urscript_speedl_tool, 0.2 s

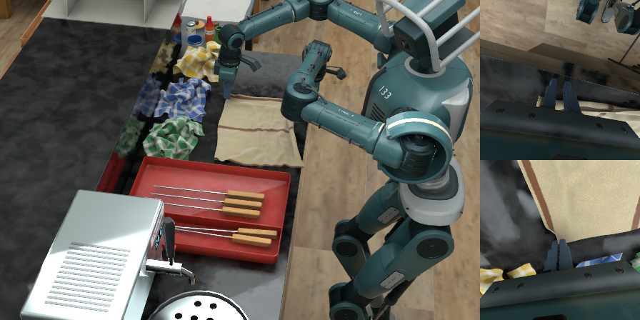R -25 1339 1787, -5 100 1, -15 0 -99, 2. L 213 1343 1735, -12 99 8, -15 6 -99, 14. Base. Camera 1359, 1 67 74, 100 -1 0

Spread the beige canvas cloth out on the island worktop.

speedl(in_tool([-0.025, -0.001, 0.002, 0.00, -0.04, 0.00]), a=5) # right
rq_move(246) # right
speedl(in_tool([0.029, -0.002, -0.004, 0.02, 0.07, 0.04]), a=5) # left
rq_move(223) # left
set_base([0.000, 0.000, 0.00])
